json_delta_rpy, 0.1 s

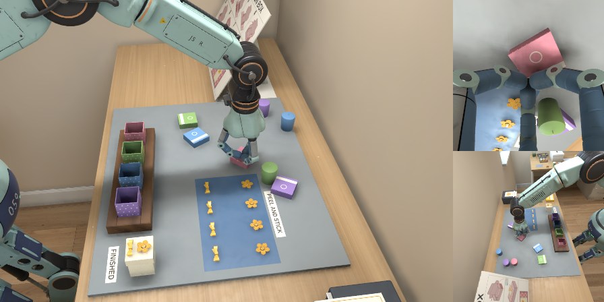R 620 -7 36, 1 0 -100, 96 -27 1, 4, tips 0 -10 132, 9 5 132, -8 4 131. Base. Camera 438 -690 673, 15 74 -66, 98 -20 1

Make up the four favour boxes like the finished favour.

{"arm": {"position": {"x": 0.1, "y": 0.1, "z": -3.0}, "grip": 0.00}}
